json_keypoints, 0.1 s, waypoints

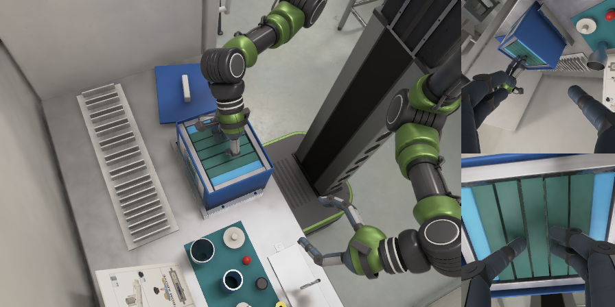R 450 27 1003, 4 -1 -100, -1 -100 1, 28, tips 0 -23 145, 12 22 146, -12 22 146. L 391 322 1123, 27 -78 -56, 77 52 -36, 74, tips 0 46 146, 12 -45 147, -12 -45 147. Base. Camera 692 403 1823, -26 -37 -89, -90 43 9
{"right": {"points": [444.9, 28.3, 1122.7, 450.2, 50.9, 1002.6, 449.6, 3.1, 1003.1], "thumb": [0.0, -23.1, 145.1], "index": [11.5, 21.8, 146.3], "middle": [-11.5, 21.8, 146.4]}, "left": {"points": [359.2, 416.2, 1190.7, 427.3, 346.8, 1106.2, 354.6, 297.6, 1140.4], "thumb": [0.0, 46.3, 145.6], "index": [11.5, -45.2, 146.8], "middle": [-11.5, -44.9, 146.7]}, "base": [0.0, 0.0, 0.000]}

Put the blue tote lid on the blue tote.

{"right": {"points": [440.1, 20.0, 1142.7, 446.0, 41.8, 1022.5, 445.3, -5.9, 1023.2], "thumb": [0.0, -23.2, 145.0], "index": [11.5, 21.3, 146.2], "middle": [-11.5, 21.3, 146.3]}, "left": {"points": [359.2, 415.9, 1190.8, 427.4, 346.4, 1106.3, 354.7, 297.3, 1140.6], "thumb": [0.0, 46.5, 145.6], "index": [11.5, -45.1, 146.8], "middle": [-11.5, -45.0, 146.5]}, "base": [0.7, 0.2, 0.000]}
